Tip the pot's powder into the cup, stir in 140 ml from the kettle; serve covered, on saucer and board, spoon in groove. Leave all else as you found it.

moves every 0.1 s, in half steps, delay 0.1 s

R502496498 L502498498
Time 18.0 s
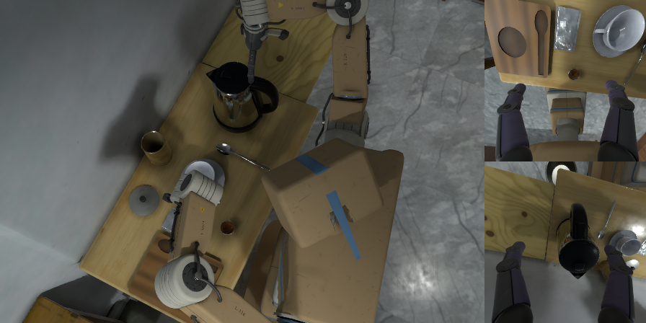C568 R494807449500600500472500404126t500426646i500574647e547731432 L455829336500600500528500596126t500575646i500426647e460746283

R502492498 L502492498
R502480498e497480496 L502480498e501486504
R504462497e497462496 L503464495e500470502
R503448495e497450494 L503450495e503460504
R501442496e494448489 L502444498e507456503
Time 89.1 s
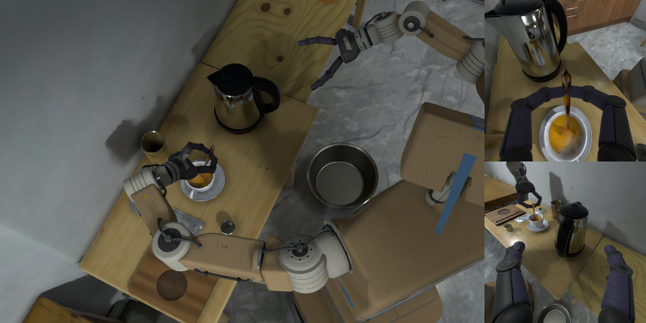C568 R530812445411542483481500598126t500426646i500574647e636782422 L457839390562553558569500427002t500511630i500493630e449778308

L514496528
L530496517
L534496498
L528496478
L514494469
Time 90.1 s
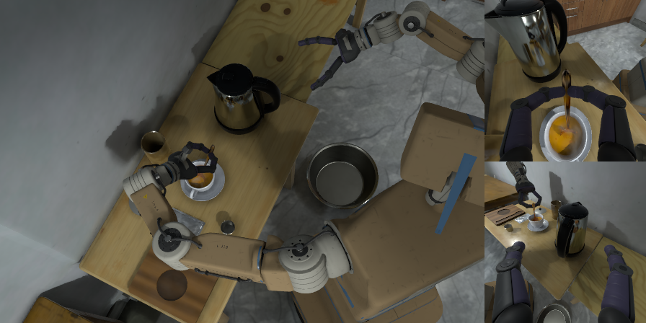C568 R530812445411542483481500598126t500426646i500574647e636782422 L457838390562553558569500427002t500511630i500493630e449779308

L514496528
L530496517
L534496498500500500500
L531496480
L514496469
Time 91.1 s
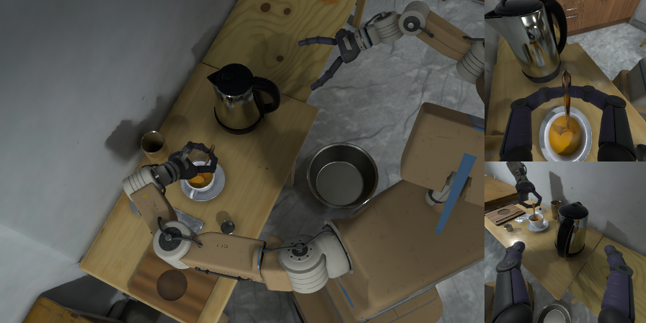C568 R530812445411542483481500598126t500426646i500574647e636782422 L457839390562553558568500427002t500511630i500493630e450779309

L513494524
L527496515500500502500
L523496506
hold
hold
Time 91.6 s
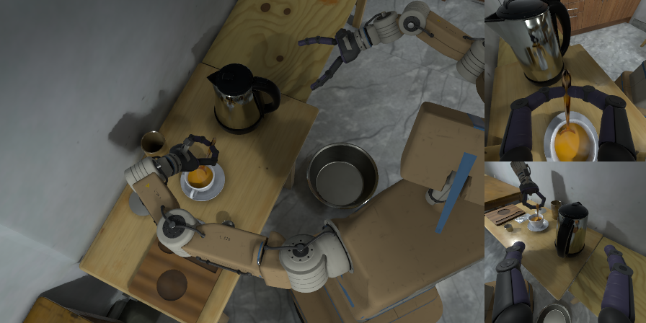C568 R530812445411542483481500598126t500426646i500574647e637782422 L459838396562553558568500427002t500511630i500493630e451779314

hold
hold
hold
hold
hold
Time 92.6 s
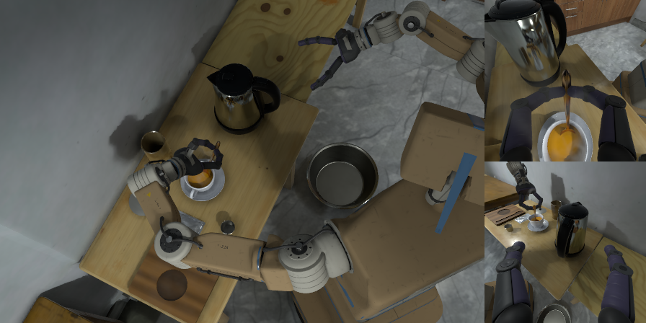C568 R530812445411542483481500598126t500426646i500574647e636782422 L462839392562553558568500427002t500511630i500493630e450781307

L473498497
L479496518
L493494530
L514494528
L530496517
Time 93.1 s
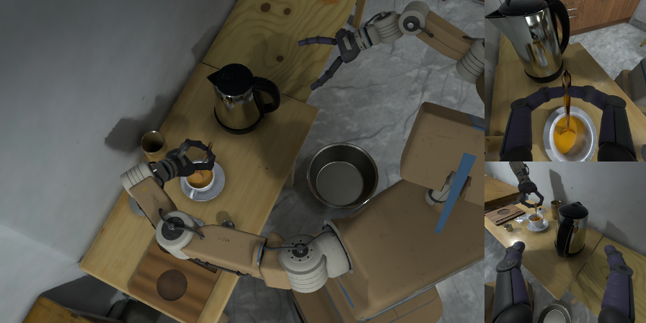C568 R530812445411542483481500598126t500426646i500574647e636782422 L456838394562553558568500427002t500511630i500493630e451779315

L536498497
L530496478
L512494467
L494496469
L480498481
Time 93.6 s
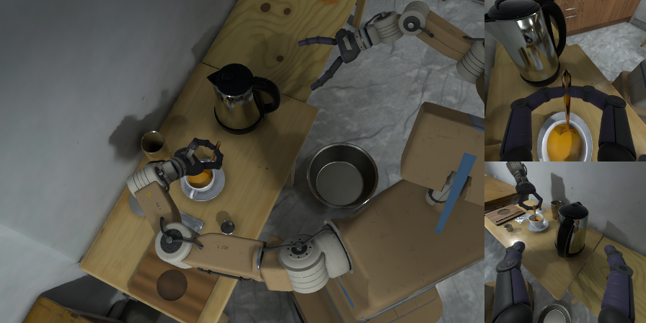C568 R530812445411542483481500598126t500426646i500574647e637782422 L462838392562553558568500427002t500511630i500493630e450782307

L473496497
L481494516
L493496528
L514496528
L530496519
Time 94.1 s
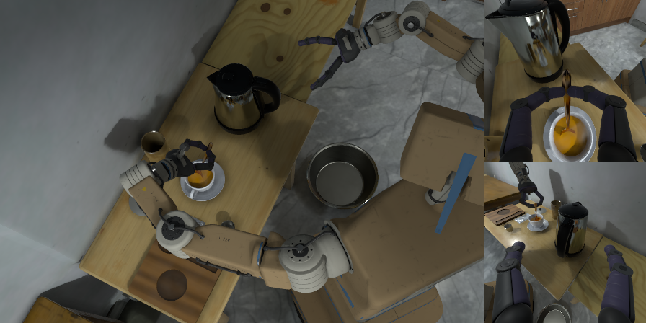C568 R530812445411542483481500598126t500426646i500574647e636782422 L456839393562552558568500427002t500511630i500493630e451779315

L536496497
L530496478
L512496467
L496496466
L480496481
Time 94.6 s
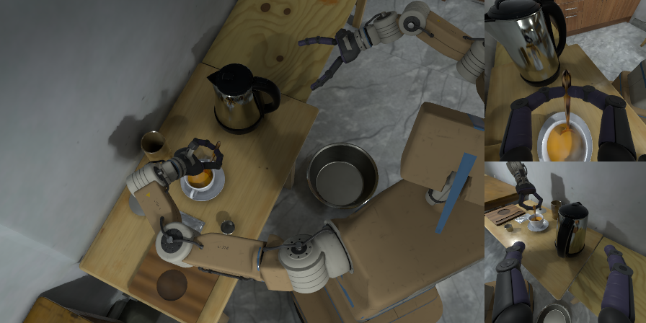C568 R530812445411542483481500598126t500426646i500574647e637782422 L462839392562553558568500427002t500511630i500493630e450782307

L473496499e501478538
L481494518e507478556
L493496528
L513496526
L530496517
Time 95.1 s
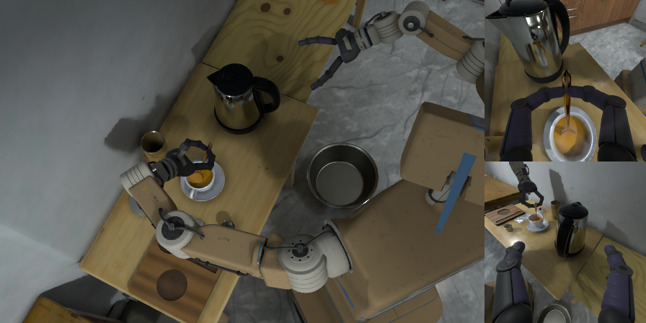C568 R530812445411542483481500598126t500426646i500574647e636782422 L456839394562553558568500427002t500511630i500493630e452779316

L536498497
L531496480
L512494467
L496496466
L480496481
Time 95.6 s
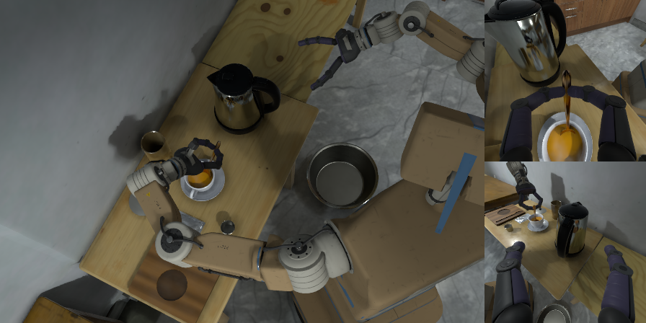C568 R530812445411542483481500598126t500426646i500574647e636782422 L462838392562553558568500427002t500512630i500493630e450782307

L473496497
L481496516
L493496528
L514496528
L530496519
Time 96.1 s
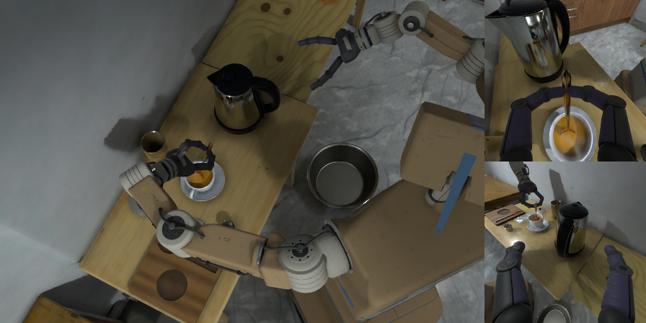C568 R530812445411542483481500598126t500426646i500574647e636782422 L456839394562553558568500427002t500512630i500493630e452779317

L536496497
L530496478
L512494467
L496496466
L482496481
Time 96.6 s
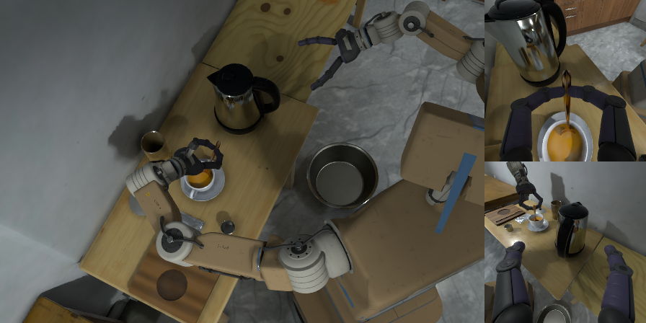C568 R530812445411542483481500598126t500426646i500574647e637782422 L462838392562553558568500427002t500512630i500493630e451783308

L475498497
L481496518
L493496530
L514494528
L530494517
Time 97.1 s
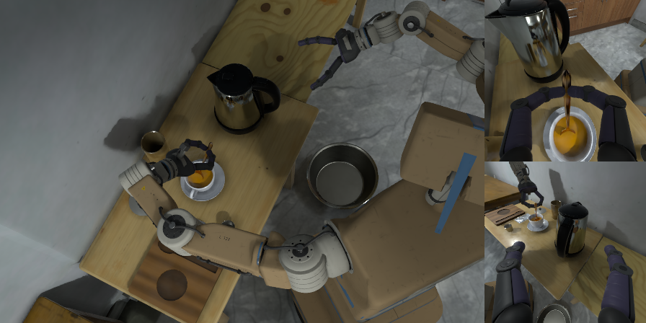C568 R530812445411542483481500598126t500426646i500574647e636782422 L456839394562552558568500427002t500512630i500493630e452779317

L536496497
L530496478
L514496467
L496496466
L482496481
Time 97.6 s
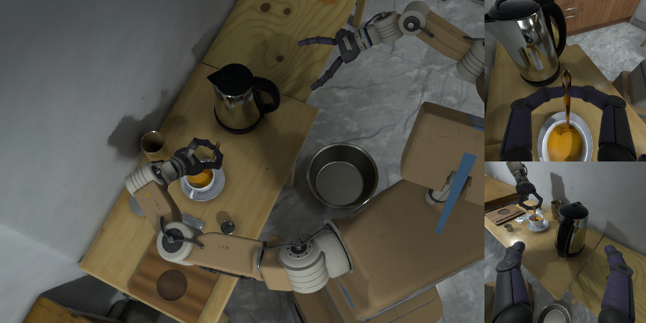C568 R530812445411542483481500598126t500426646i500574647e637782422 L462838392562553558568500427002t500512630i500493630e451783308

L473496499
L481496516
L493494528
L514494528
L532496518
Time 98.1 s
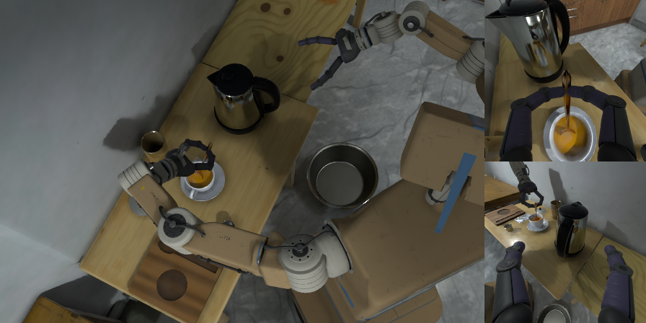C568 R530812445411542483481500598126t500426646i500574647e636782422 L456839393562552558568500427003t500512630i500493630e452779317

L536498497
L530496478
L512494467
L496496466
L482496479
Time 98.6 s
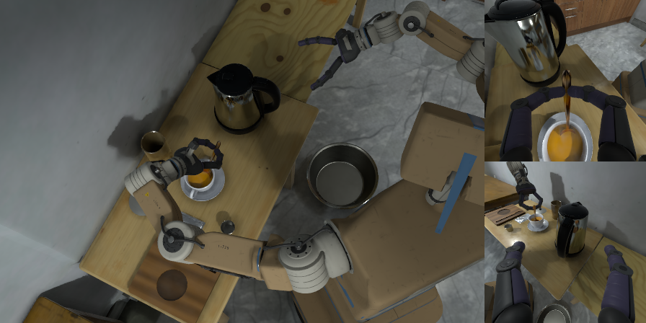C568 R530812445411542483481500598126t500426646i500574647e637782422 L462838392562553558568500427003t500512630i500493630e451784309

L475496497
L481496516e507472558
L493496528
L512496522
L527494511
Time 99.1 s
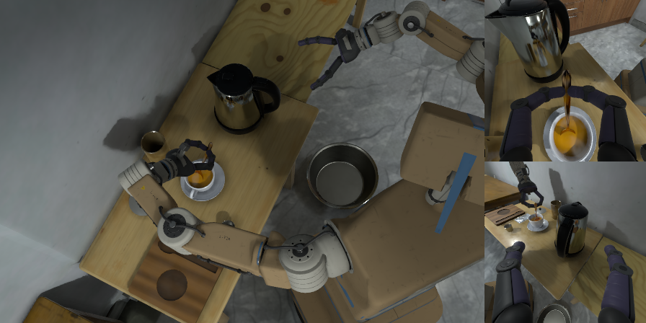C568 R530812445411542483481500598126t500426646i500574647e636782422 L456839393562552558568500427003t500512630i500493630e452779317

L521494494
L509496482
L503496483
hold
hold
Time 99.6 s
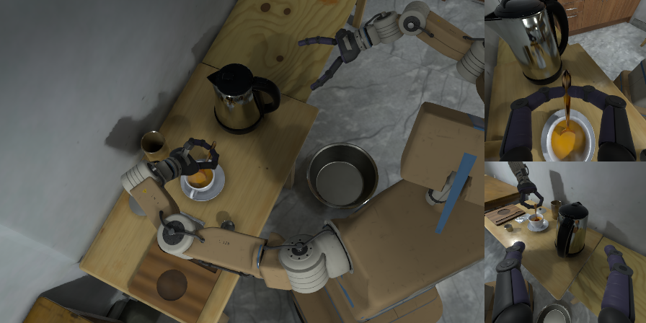C568 R530812445411542483481500598126t500426646i500574647e636782422 L459838393562553558568500427003t500512630i500493630e451781313

hold
hold
hold
hold
hold
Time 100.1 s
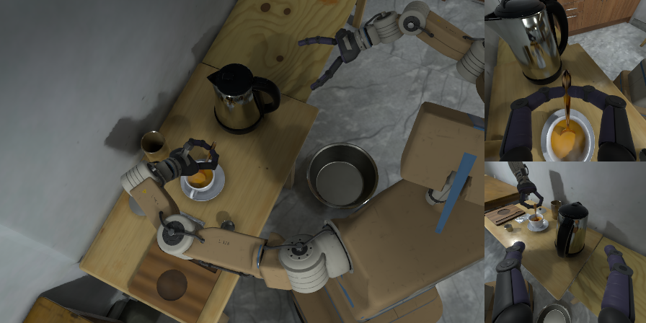C568 R530812445411542483481500598126t500426646i500574647e636782422 L459838393562553558568500427003t500512630i500493630e451781313

L506476499
L506456499
L507446497
L507442497
L507438497e490472490
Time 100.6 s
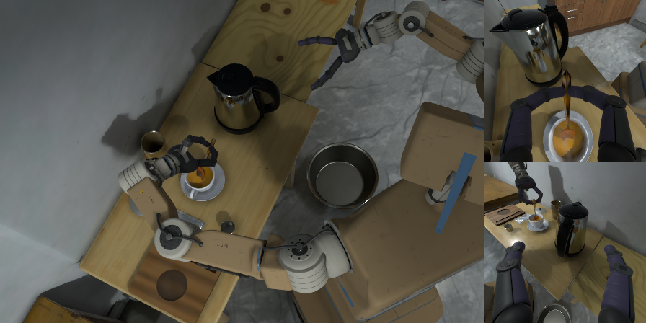C568 R530812445411542483481500598126t500426646i500574647e636782422 L459832393562553558568500427003t500512630i500493630e450779310

L506442491498504502500e493466493
L503454471498512513500e490460492
L501472453496520521500e491452487
L501488441495524525500e493452483
L500498439495526527500e495456485
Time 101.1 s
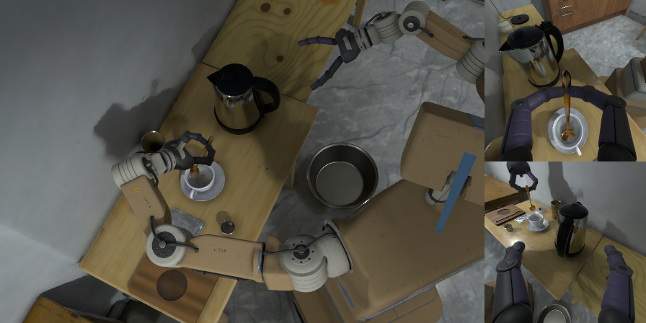C568 R530812445411542483481500598126t500426646i500574647e636782422 L459820387561559552562505422003t500512630i500493630e447770305

L500502439495526527500e497462484
L500506439495526527500e497468484
L500508437495526527500e498468480
L499510433493526528500e498470478
L501514431493526528500
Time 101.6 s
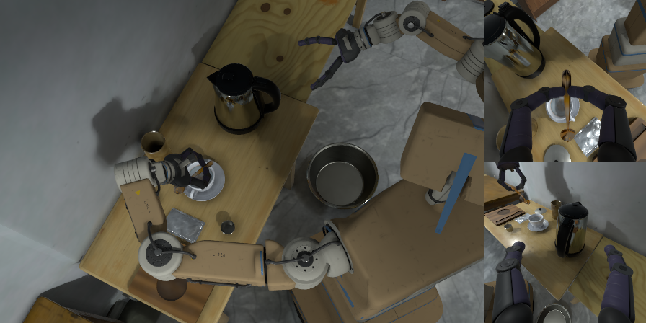C568 R530812445411542483481500598126t500426646i500574647e636782422 L457822369554577535538515409003t500512630i500493630e446759295

L501520431495526527500
L500526427495526527500
L497530423493526530500
L498536417493526530500
L498542415495526527500
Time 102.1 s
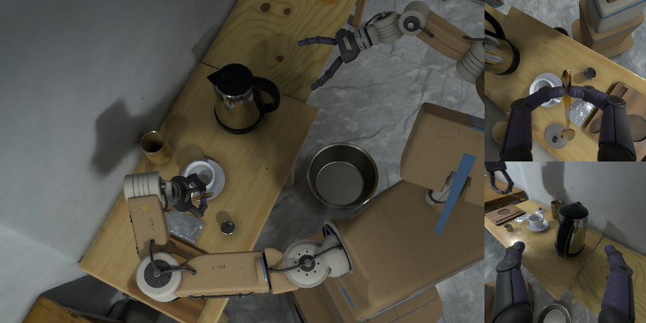C568 R530812445411542483481500598126t500426646i500574647e636782422 L455829351540589522513518403003t500512630i500493631e446759285

L498544415495524527500
L498544413493524528500
L500546414493524528500
L498548417495526527500
L500556427495526527500
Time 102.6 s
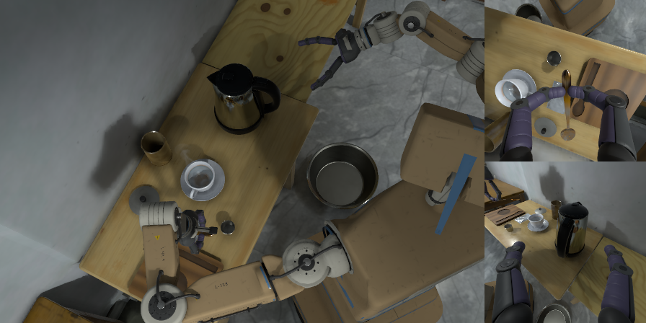C568 R530812445411542483481500598126t500426646i500574647e636782422 L454842328520597511487513402003t500512630i500493630e450762270

L500562439495524527500
L503570461495522527500
L503570481497520525500
L503566493498518521500
L504552497499514515500
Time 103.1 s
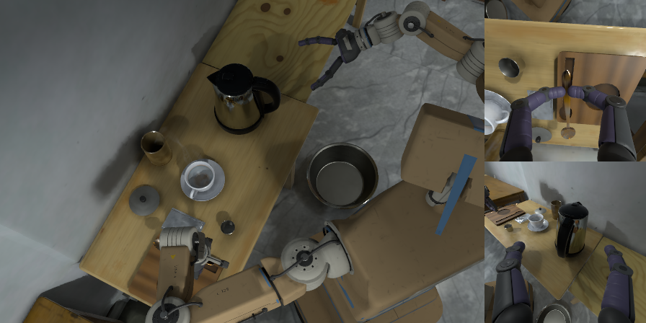C568 R531812445411542483481500598126t500426646i500574647e636782422 L452860315497600505463503407002t500511630i500493630e452764264

L504528499500506508500
hold
L502496500500500502500
hold
L502500500
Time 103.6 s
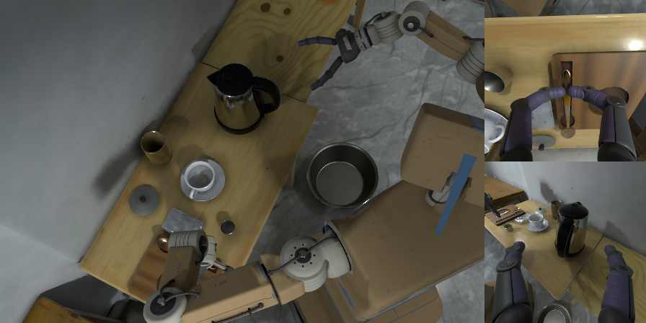C568 R530812445411542483481500598126t500426646i500574647e636782422 L452868314491599504457500410002t500511630i500493630e450766268

L502512500
L500524498
L500528498502502502500
L500526500
L502520500
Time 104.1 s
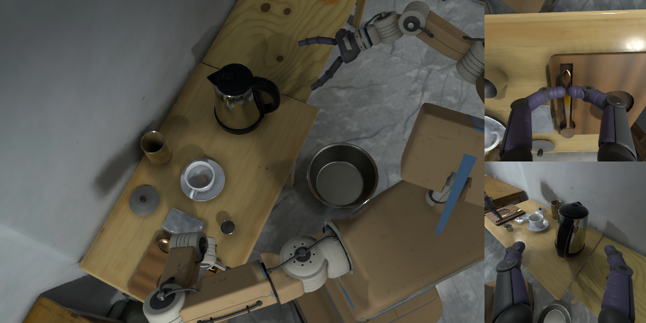C568 R530812445411542483481500598126t500426646i500574647e636782422 L452873314490599504457500410002t500511630i500493630e450767270

L502514500500500500500
hold
hold
L502498498
hold
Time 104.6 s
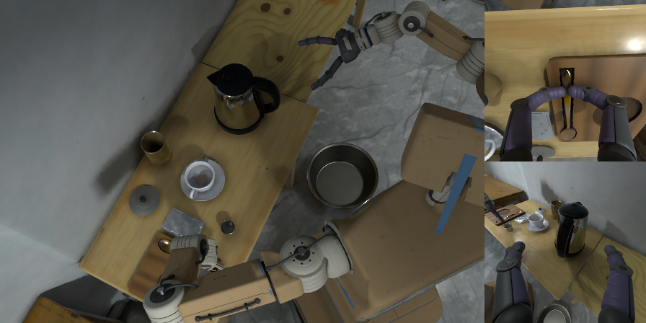C568 R530812445411542483481500598126t500426646i500574647e636782422 L452876314490599505456500410002t500511630i500493630e449768272

hold
hold
hold
hold
hold
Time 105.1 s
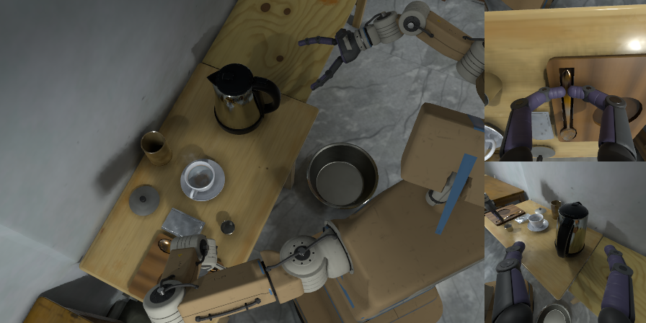C568 R530812445411542483481500598126t500426646i500574647e636782422 L452876314490599505456500410002t500511630i500493630e449768272

hold
Lt500497499i500503499
Lt500499499i500500499
Lt500505500i500494500
Lt500509502i500489501
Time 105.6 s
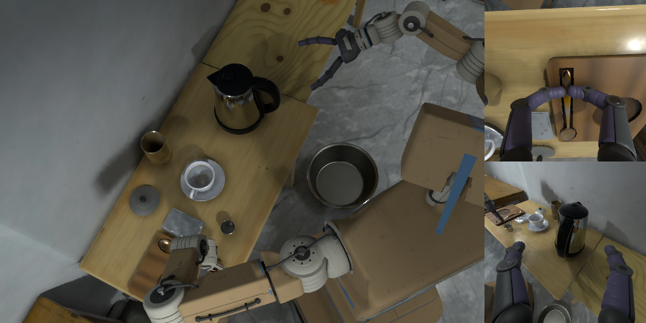C568 R530812445411542483481500598126t500426646i500574647e636782422 L452876314490599505456500410002t500511630i500493630e449768272

Lt500510501i500488501
Lt500509501i500489501
Lt500507501i500492501
Lt500505502i500494501
Lt500503501i500495501
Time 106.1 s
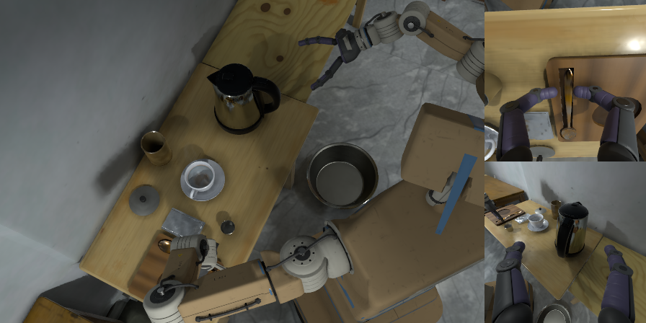C568 R530812445411542483481500598126t500426646i500574647e636782422 L452876314490599505456500410025t500521629i500480630e449768272

hold
Lt500501501i500496501
Lt500496499i500503499
Lt500492498i500510497
Lt500488495i500516493
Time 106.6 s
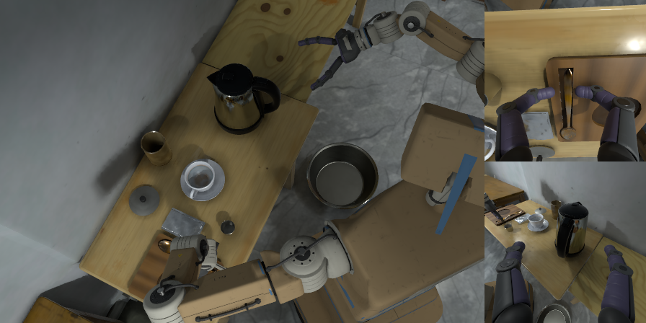C568 R530812445411542483481500598126t500426646i500574647e636782422 L452876314490599505456500410028t500522629i500477630e449768272

L502482500t500490495i500516492
L502460500t500506503i500494504
L502440500
L502452500
L502478500i500495502
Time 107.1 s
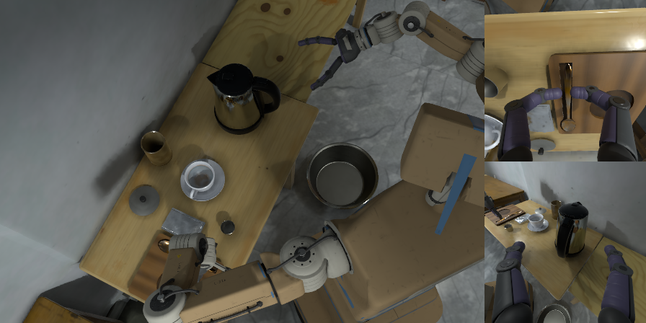C568 R530812445411542483481500598126t500426646i500574647e636782422 L452870314490599505456500410016t500518629i500485629e450766268

hold
L502496500t500499500i500501500
L502480500t500510501i500489500
L502458502t500515506i500477514
L501446524503510504500t500527515i500467516
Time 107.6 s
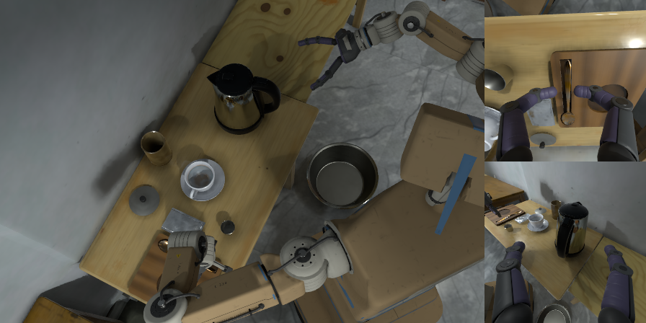C568 R530812445411542483481500598126t500426646i500574647e636782422 L452866314490599505456500410027t500522631i500479631e451765267

L497448560507526507500t500530514i500467512
L494458587512538510500t500525508
L494470599514542511500
L494476605515544513500t500506500
L494476607515544513500
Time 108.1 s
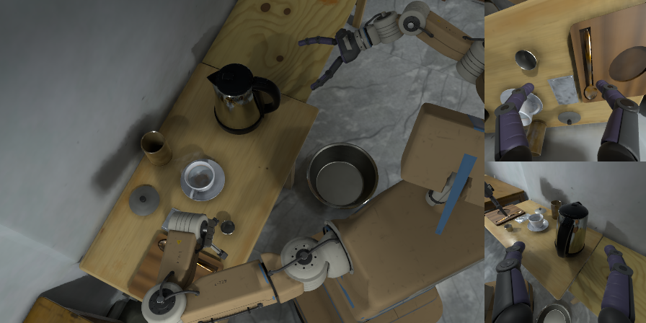C568 R530812445411542483481500598126t500426646i500574647e636782422 L450855331487598516436504424105t500560647i500439647e449764272

L495476603516544511500t500501500
L495476603517546513500
L493476603517546513500e493498550
L492476605517544513500e493496550
L493478591516538511500
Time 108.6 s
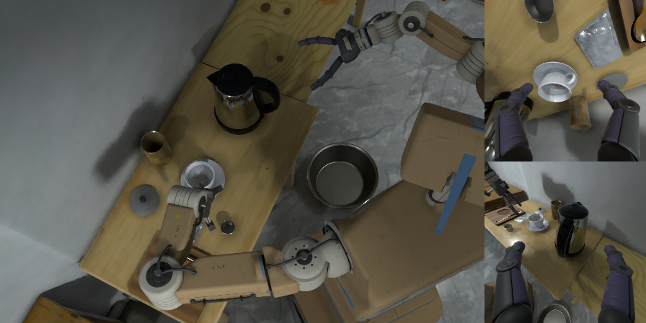C568 R530812445411542483481500598126t500426646i500574647e636782422 L449849360487593535410503457108t500562646i500438647e446765286

L495482572512530510500
L498486543509520506500
L501492516505508503500
hold
hold
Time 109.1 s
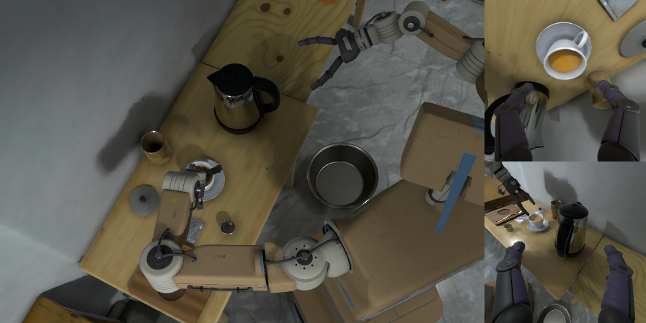C568 R530812445411542483481500598126t500426646i500574647e636782422 L447846377490588546402500480108t500562646i500438647e446765293

hold
hold
hold
L500496498
hold
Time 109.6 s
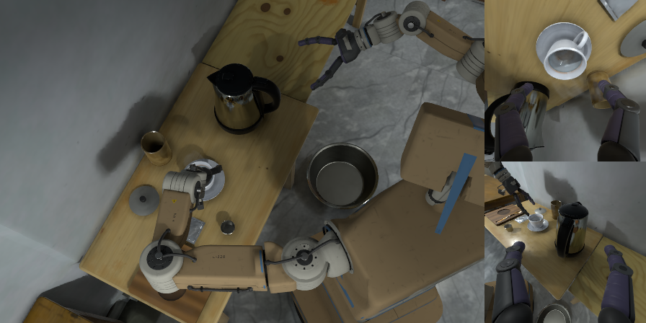C568 R530812445411542483481500598126t500426646i500574647e636782422 L447846377490588546402500479108t500562646i500438647e446765293

hold
hold
hold
hold
hold
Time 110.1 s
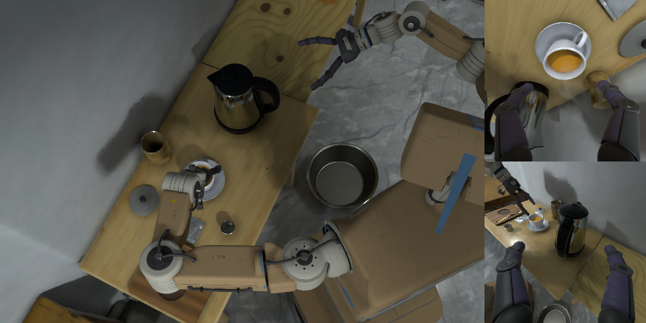C568 R530812445411542483481500598126t500426646i500574647e636782422 L447846377490588546402500479108t500562646i500438647e446765293

hold
hold
L502518502
L501540506
L500554508
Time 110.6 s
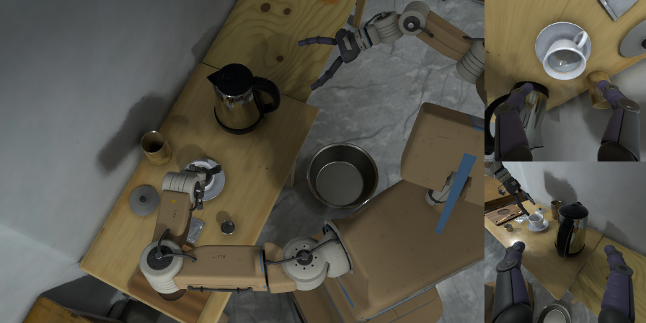C568 R530812445411542483481500598126t500426646i500574647e636782422 L447847377490588546402500479108t500562646i500438647e446766294

L500558508
L502560508
L501554506
L501542506
L501530504
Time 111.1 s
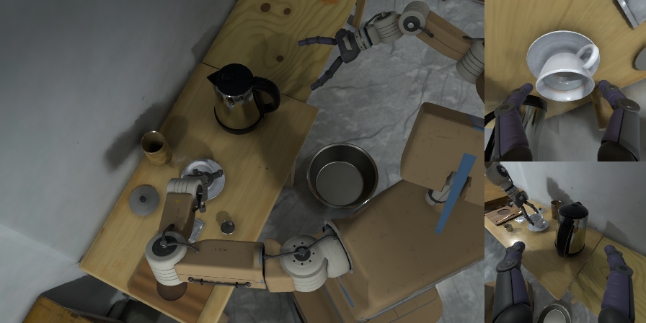C568 R530812445411542483481500598126t500426646i500574647e636782422 L446863379490589545402500479108t500562646i500438647e447773299

L502516502
hold
hold
hold
hold
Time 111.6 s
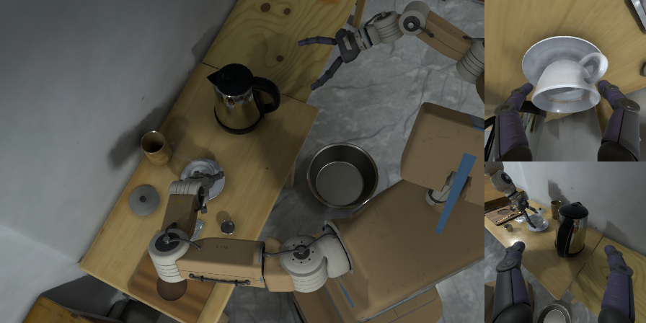C568 R530812445411542483481500598126t500426646i500574647e636782422 L447868380490588546402500479108t500562646i500438647e447775301

Lt500495500i500504500
hold
Li500505500
Lt500498500i500505500
Li500505500
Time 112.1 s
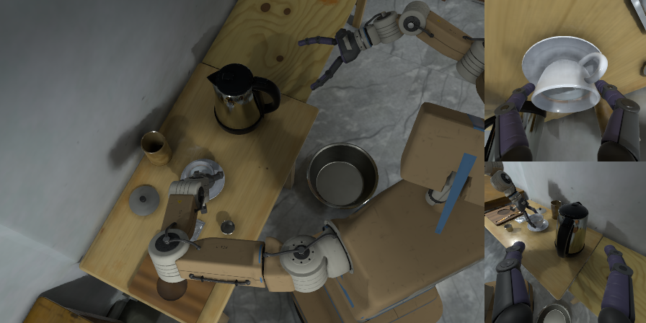C568 R530812445411542483481500598126t500426646i500574647e636782422 L446868380490588546402500479099t500558646i500443647e447775301

Lt500498500i500505500
Lt500497500i500505500
Lt500497500i500505500
Lt500497500i500505500
Lt500497500i500505500
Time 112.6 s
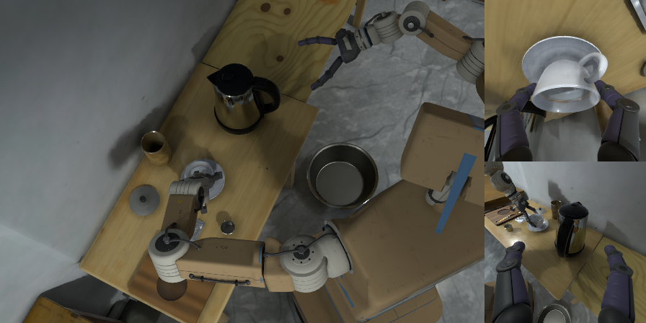C568 R530812445411542483481500598126t500426646i500574647e636782422 L446868380490588546402500479089t500555646i500449647e447775301

Lt500497500i500505500
Lt500496500i500501500
Lt500496500i500499500
Lt500500499i500502500
Lt500496500i500511500
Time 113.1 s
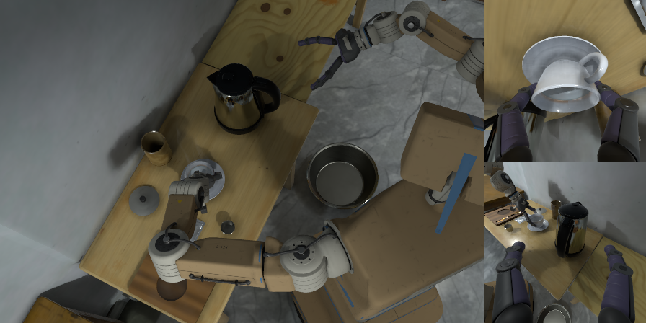C568 R530812445411542483481500598126t500426646i500574647e636782422 L446868380490588546402500479082t500550646i500452647e447775301

Lt500491500i500520499
L502494500t500486500i500523498
L502484498e499492504
L502474498t500486499i500523497e496482503
L502468500e498486498
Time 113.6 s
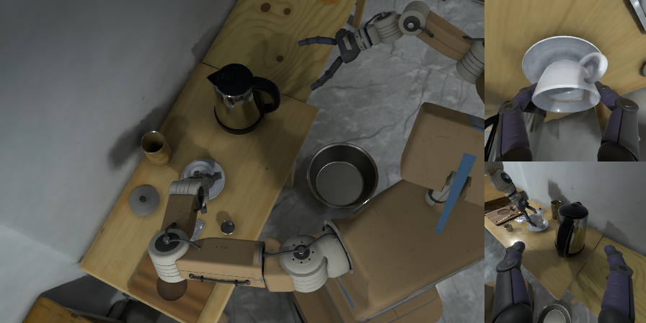C568 R530813445411542483481500598126t500426646i500574647e636782422 L446867380490588546402500479078t500549646i500454647e447774301

L504468499e500492498
L504478497e498490502
Le500494508
hold
hold
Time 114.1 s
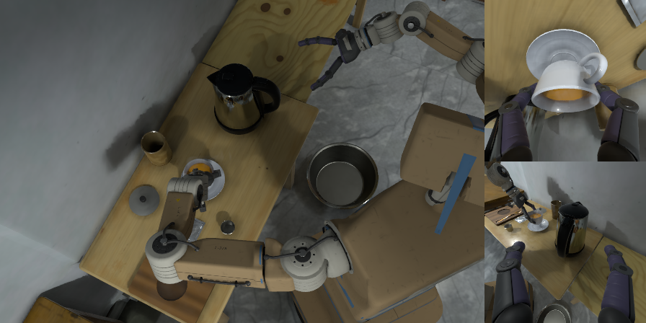C568 R530812445411542483481500598126t500426646i500574647e637782422 L446862380490588546402500479078t500548646i500454647e447771300

hold
hold
L504492497
L513480493500504500500
L526470487500510500500
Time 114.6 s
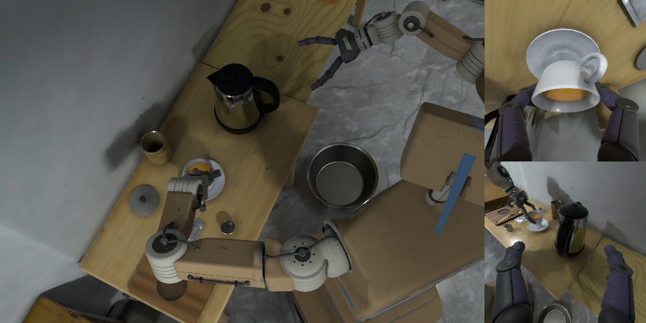C568 R530812445411542483481500598126t500426646i500574647e636782422 L447862380490588546402500480078t500548646i500454647e447771299

L548474474500520500500
L567484465500528500500
L578494459500532500500
L580496458500534500500
L574500459500534500500
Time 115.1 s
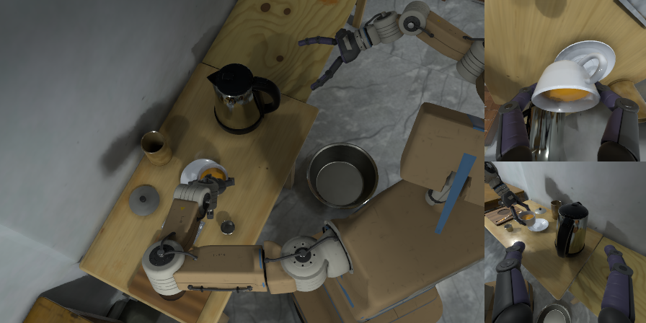C568 R530812445411542483481500598126t500426646i500574647e637782422 L460858373499588547400500499078t500548646i500454647e446770293

L568506463500530498500
L548520474500520498500
L526532487500510500500
L509534496
L504528497
